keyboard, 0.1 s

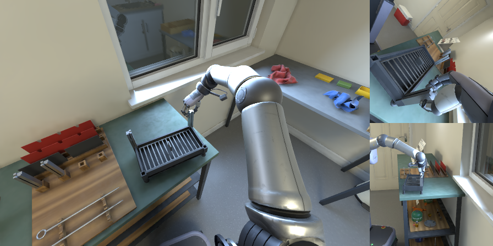R 26 469 481, -8 99 6, -88 -4 -47, 22, tips 12 22 104, 20 57 105, 5 56 105, -8 36 47. Base. Head -18 48. Camera 623, 0 74 67, 100 0 0

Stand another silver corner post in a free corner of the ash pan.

> d1 r10 w1 z3 thumb 0 -3 0 index 0 2 0 middle 0 2 0
